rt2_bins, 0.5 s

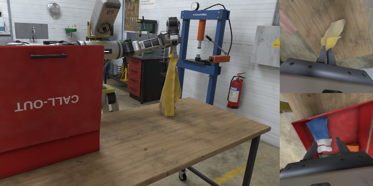R 377 -341 226, 0 0 -100, 100 1 0, 61. L 422 339 402, 26 -1 -96, -72 66 -21, 5. Base. Camera 1470 -650 573, -78 55 -28, 56 83 5

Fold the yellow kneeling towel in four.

0 128 128 128 128 128 128 114 119 60 137 111 130 178 255 128 128 128
